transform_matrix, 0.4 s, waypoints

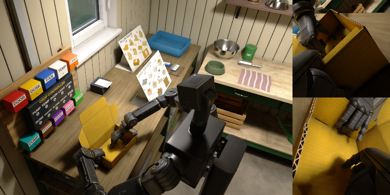R 508 -26 12, 0 1 -100, 46 89 1, 59, tips 13 -10 103, 13 86 105, 5 37 62, -8 33 56, -18 32 50. L 506 124 20, 1 -10 -99, -1 99 -10, 6, tips 13 -30 105, 17 -48 105, 3 -48 103, -11 -48 102, -26 -94 82. Base. Camera -116 712 1210, 39 -66 -64, -83 -55 6
right matrix: -0.890 0.456 0.005 0.508 0.456 0.890 0.007 -0.026 -0.001 0.008 -1.000 0.012; gripper: 0.059; thumb: 0.013 -0.010 0.103; index: 0.013 0.086 0.105; middle: 0.005 0.037 0.062; ring: -0.008 0.033 0.056; little: -0.018 0.032 0.050
left matrix: -1.000 -0.008 0.005 0.506 -0.008 0.995 -0.103 0.124 -0.005 -0.103 -0.995 0.020; gripper: 0.006; thumb: 0.013 -0.030 0.105; index: 0.017 -0.048 0.105; middle: 0.003 -0.048 0.103; ring: -0.011 -0.048 0.102; little: -0.026 -0.094 0.082
base: 0.000 0.000 0.000

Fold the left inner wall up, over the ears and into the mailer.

right matrix: -0.888 0.459 -0.002 0.507 0.459 0.888 0.002 -0.028 0.002 0.001 -1.000 0.010; gripper: 0.045; thumb: 0.016 -0.003 0.103; index: 0.014 0.072 0.107; little: -0.018 0.032 0.051
left matrix: -1.000 -0.017 0.004 0.507 -0.017 0.994 -0.112 0.126 -0.002 -0.112 -0.994 0.017; gripper: 0.000; thumb: 0.014 -0.037 0.103; index: 0.017 -0.044 0.103; middle: 0.003 -0.045 0.101; ring: -0.011 -0.044 0.100
